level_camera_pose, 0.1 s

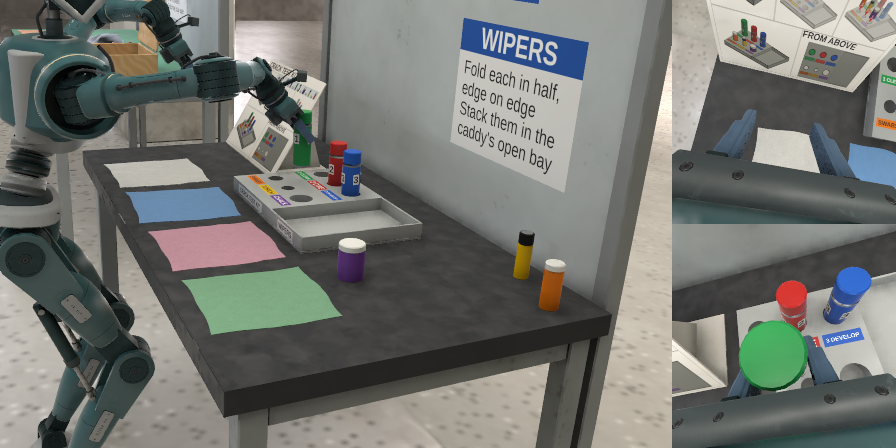R -52 472 1913, 59 76 27, 42 0 -91, 45. L -378 394 2188, 45 86 22, 42 0 -91, 66. Base. Camera 1500, 2 35 94, 100 -5 0
R487618728559576527542500409045 L405598797545586522542500409066 B500500500

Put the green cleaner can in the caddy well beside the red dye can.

R487619735559576527542500409040
